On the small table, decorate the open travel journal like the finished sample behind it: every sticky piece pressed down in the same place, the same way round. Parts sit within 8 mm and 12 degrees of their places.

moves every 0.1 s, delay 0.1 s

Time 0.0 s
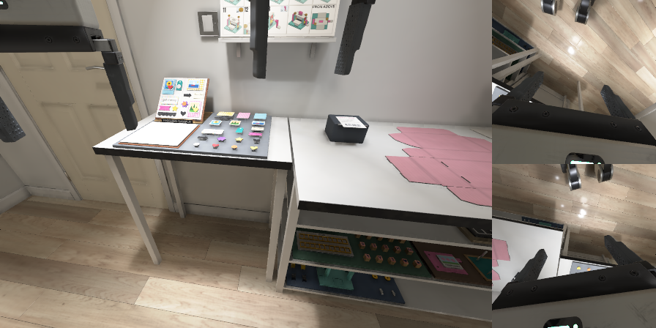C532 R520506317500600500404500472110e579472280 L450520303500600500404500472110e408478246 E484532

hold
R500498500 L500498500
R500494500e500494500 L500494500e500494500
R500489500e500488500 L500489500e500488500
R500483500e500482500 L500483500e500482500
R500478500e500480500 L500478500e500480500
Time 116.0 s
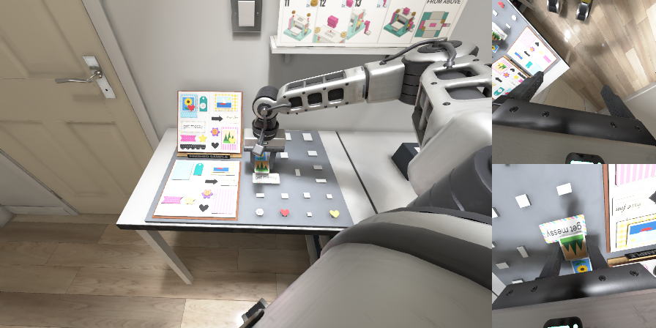C546 R513608351500600500400500504045e577528331 L429514286500600500418500443110e407472219 E465546

R462499464
R462500465e465499511
R463501466
R468504471
R476506477
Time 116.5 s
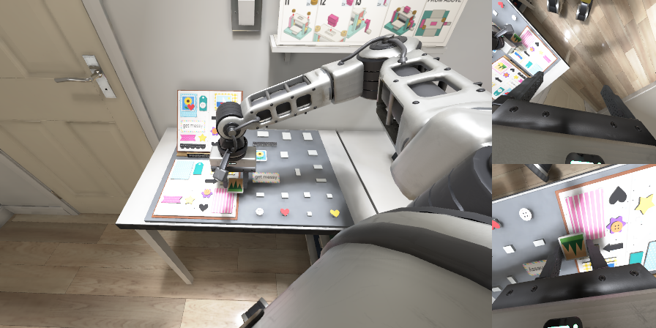C546 R492607332500600500400500504045e560528337 L429513286500600500418500443110e407472219 E465546

R487505488
hold
R500500500
hold
R500500500
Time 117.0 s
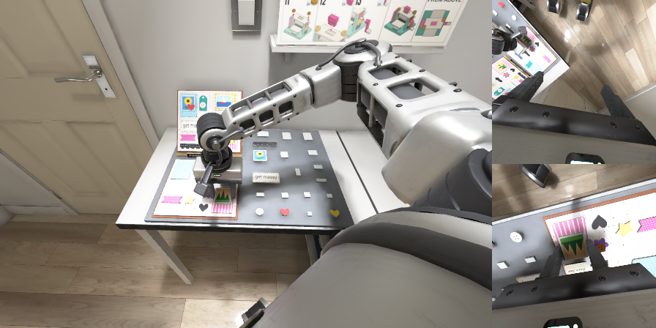C546 R486609326500600500400500504045e553530338 L429513286500600500418500443110e407472219 E465546

hold
R500502500e498497500 Le498495500
R500504500
R500505500
R500505500
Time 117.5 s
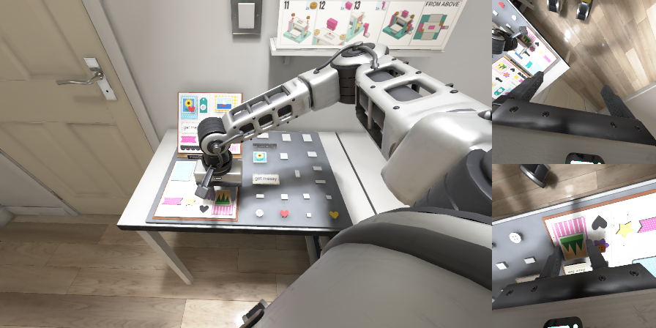C546 R486612326500600500400500504045e552531338 L429515286500600500418500443110e407473219 E465546

R500502500500500500510
R500500500500500500506
hold
hold
R500498500
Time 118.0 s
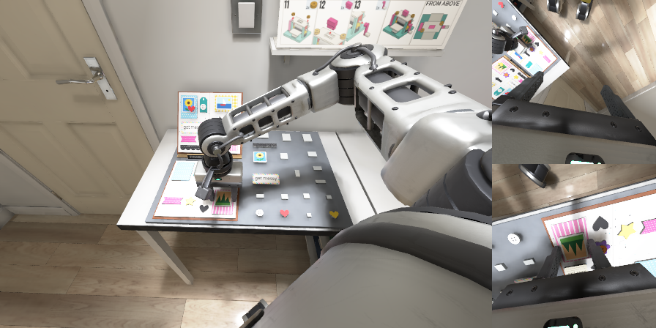C546 R486612326500600500400500504051e552531338 L429515286500600500418500443110e406473219 E465546

R500494500
R500493500
hold
hold
R500500500500500500460
R500500500500500500460
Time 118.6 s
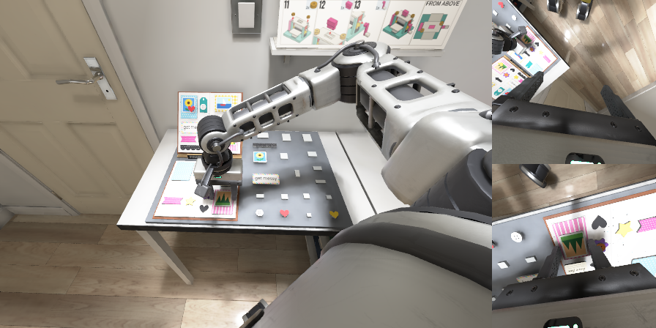C546 R486610326500600500400500504051e552530338 L429515286500600500418500443110e406473219 E465546

R500500500500500500460
R500500500500500500478
hold
hold
R500501500
R500505500
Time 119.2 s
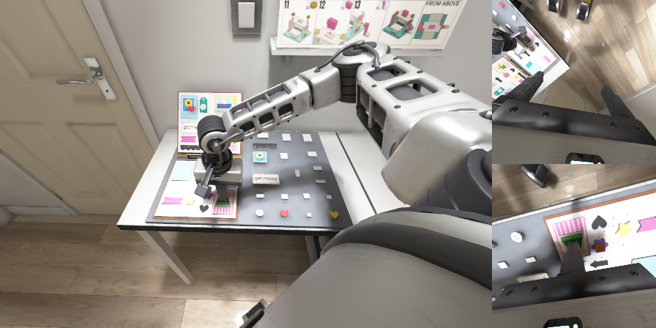C546 R486610326500600500400500504000e552530338 L429515286500600500418500443110e406473219 E465546

R500509500
R500507500
hold
hold
R500500500
R502495499500500500510
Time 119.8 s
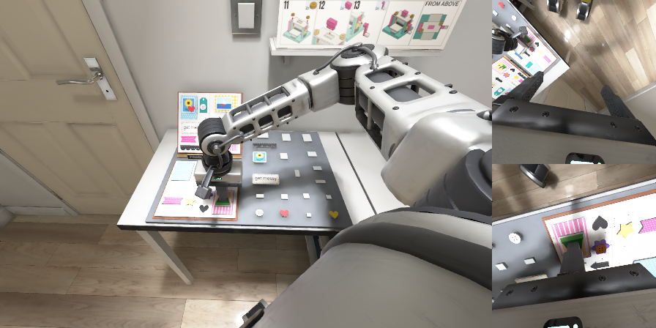C546 R486612326500600500400500504000e552531338 L429515286500600500418500443110e406473219 E465546

R512491498500500500509
R524491496500500500508
R537495495
R546499494500500500506
R550500493
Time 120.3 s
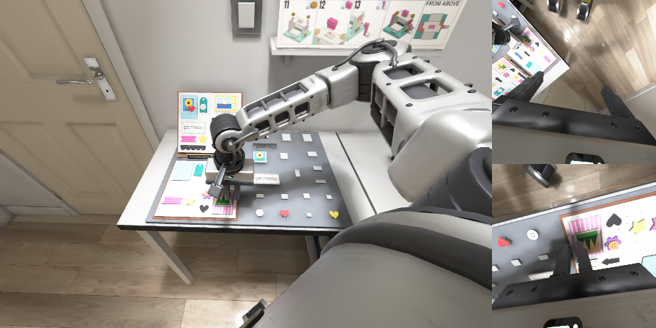C546 R495609325500600500400500504013e562529336 L429515286500600500418500443110e407473219 E465546

R550500492500500500506
R549500492
R550501492500500500506
R550501493
R550500492500500499506
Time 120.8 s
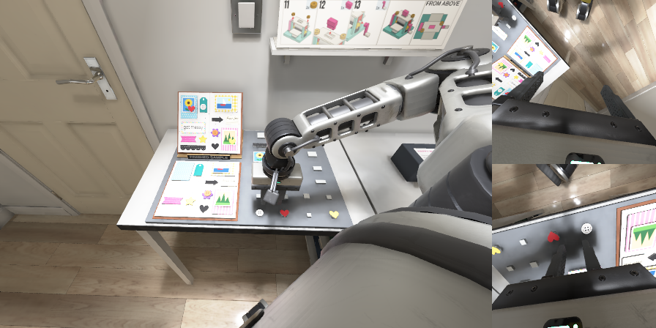C546 R521609320499600500400499504031e590530323 L429515286500600500418500443110e406473219 E465546

R550500492
R550500493
R550500493e536500438
R549501493e529499438
R541505493e519497449
